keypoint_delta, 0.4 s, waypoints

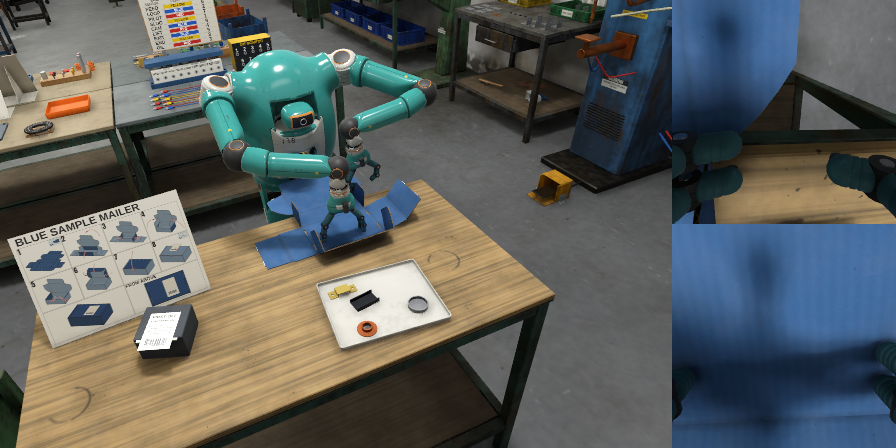R -41 901 1174, 1 100 -1, 92 0 40, 117, tips 0 -68 146, 12 67 147, -12 67 147. L 42 884 1430, 18 98 8, 90 -20 39, 48, tips 0 33 129, 12 -32 131, -12 -32 131. Base. Camera 1739, -4 59 80, 100 7 0

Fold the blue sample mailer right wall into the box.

R500513501504494504477505492t500500500i500488503m500497501 L501471462520483528516502526t500500500i500499500m500500500
